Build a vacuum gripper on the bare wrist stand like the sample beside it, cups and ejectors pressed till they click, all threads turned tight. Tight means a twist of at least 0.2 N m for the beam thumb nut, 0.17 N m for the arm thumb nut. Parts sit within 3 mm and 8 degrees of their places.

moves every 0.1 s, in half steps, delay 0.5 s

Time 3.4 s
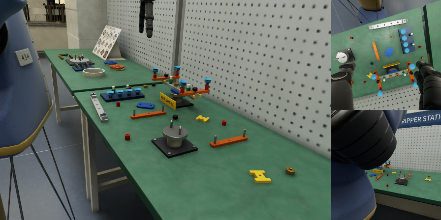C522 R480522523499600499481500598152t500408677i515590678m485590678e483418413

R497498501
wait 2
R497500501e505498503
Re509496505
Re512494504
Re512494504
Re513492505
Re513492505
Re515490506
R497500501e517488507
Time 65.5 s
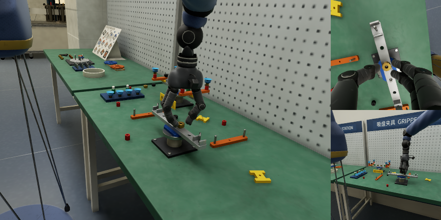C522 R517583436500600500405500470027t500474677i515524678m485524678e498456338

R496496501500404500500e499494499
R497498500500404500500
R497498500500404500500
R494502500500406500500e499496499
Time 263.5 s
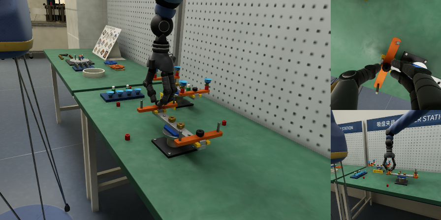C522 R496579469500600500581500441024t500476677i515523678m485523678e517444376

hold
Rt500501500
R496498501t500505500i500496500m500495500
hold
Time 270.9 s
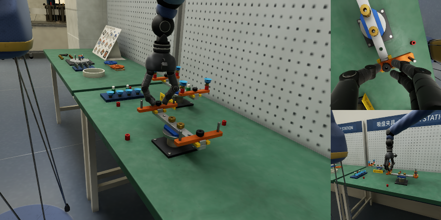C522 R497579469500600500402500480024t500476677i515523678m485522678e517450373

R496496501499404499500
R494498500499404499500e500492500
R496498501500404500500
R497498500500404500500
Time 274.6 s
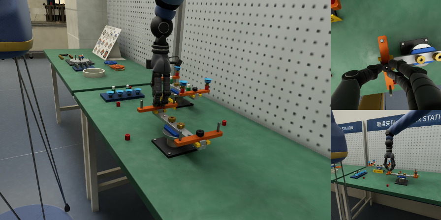C522 R496580469500600499522499403010t500482676i515515678m485513677e517446376

R499496499500598500500
R499496499500598500500e497506489
R499496499501596499500
R499496499501596499500
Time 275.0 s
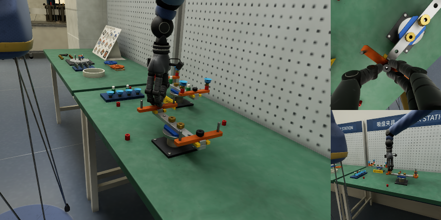C522 R497580470500600500450500413010t500482676i515515678m485513677e517449375

R497494497500596500500e496508487
R497496497500596500500
R496496498500594500500e496508487
R496494498501592499500
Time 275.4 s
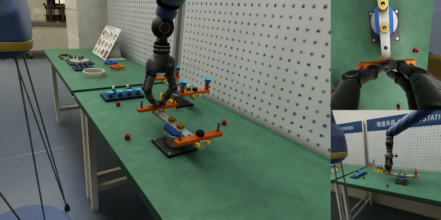C522 R497580469500600500405500469010t500482676i515515678m485513677e517450374

R496494498501592499500e496508490
R496496498500594500500
R494496500500594500500
R494494500500592500500
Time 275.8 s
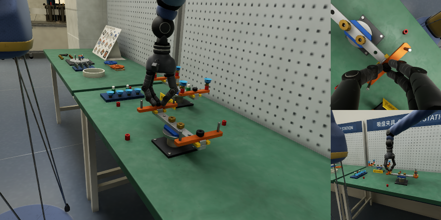C522 R497580469500600500408500540010t500482676i515515678m485513677e516452372

R494496500500592500500
R494496500500594500500
R494494500501594499500e497494497
R496496501501592499500
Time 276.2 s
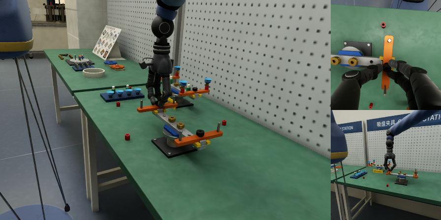C522 R497580469500600500457500590010t500482676i515515678m485513677e516454371

R494496503500594500500
R496494501500586500500e499506496
R496494501500568500500
R497494503500546500500
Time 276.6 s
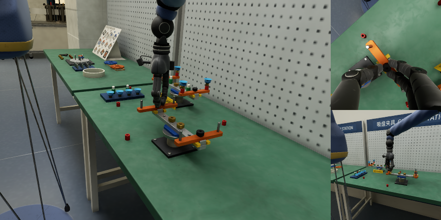C522 R497580468500600500526500597010t500482676i515515678m485513677e516458370

hold
R497496503500504500500
Rt500516493i500486494m500491497
Rt500513495i500488495m500493498
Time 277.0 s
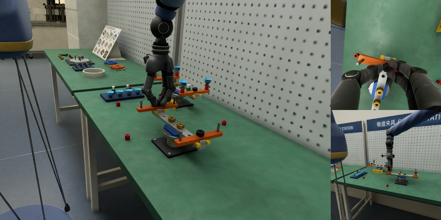C522 R496580468500600500581500559010t500482676i515515678m485513677e516457370

Rt500507498i500494498m500496499
R497494500500496500500t500501500i500499500m500500499
R497494500500484500500t500499500i500501500m500501500
R499496501499470499500t500498499i500502499m500502499
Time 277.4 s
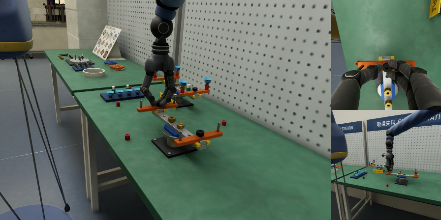C522 R496580468500600500591500541010t500482676i515515678m485513677e516458370

R499494501499450499500t500497499i500503499m500504499e500494500
R497494503500426500500t500495500i500506500m500508500
R497494500500410500500i500505500m500508501e497490494
R499494499500406500500t500499500i500503500m500505501
R499494501500406500500
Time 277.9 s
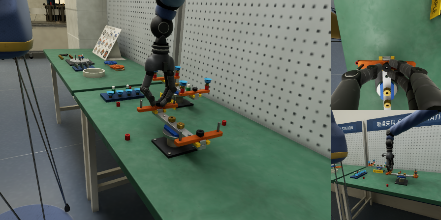C522 R496580468500600500589500546013t500480677i515517679m485514678e516458370

R499498501497406500500e501494501
R499498501499406499500
R500498503500406500500
R499498501500406500500e497498497
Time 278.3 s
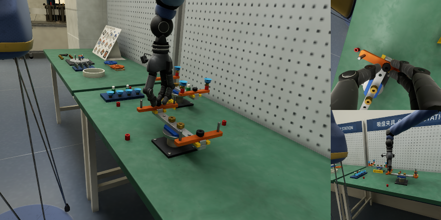C522 R497579468500600500555500584024t500475676i515522678m485521677e516456370

R499496501499406499500
R496496501499406499500e500492503
R497496503499404499500
R497498503499404501500
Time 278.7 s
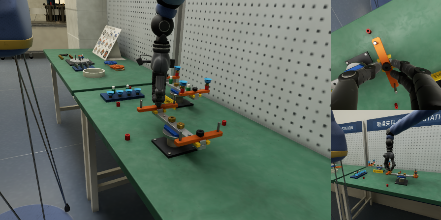C522 R497579469500600500486500599025t500476676i515523678m485523678e516454371

R497498503499406501500e500492500
R499496501499406499500
R497496503499406499500
R497498503500406500500e499494499
